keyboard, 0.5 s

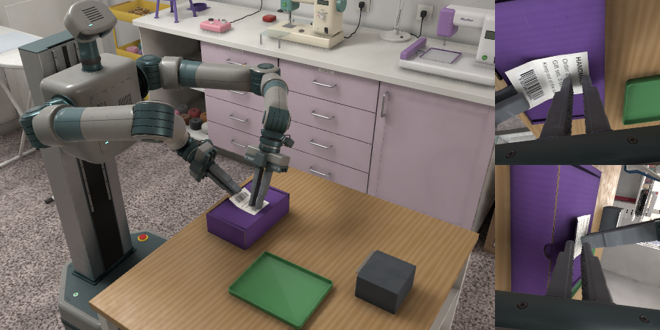R -64 896 1269, 72 42 -55, 34 -91 -26, 11. L -3 905 1215, -26 91 -34, 79 0 -61, 14. Base. Camera 993, -2 53 85, 100 3 0

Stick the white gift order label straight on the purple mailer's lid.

R> a22 r63 s41 z40 L> a3 r13 w2
